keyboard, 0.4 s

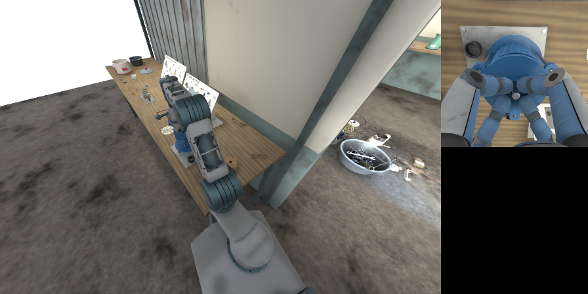R -221 557 644, 2 100 4, 11 -4 99, 20, tips 0 -16 154, 18 0 154, 0 23 155, -21 0 155. Base. Camera 733, 0 74 67, 100 0 0

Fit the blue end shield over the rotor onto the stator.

> a1 f9 w1 x15
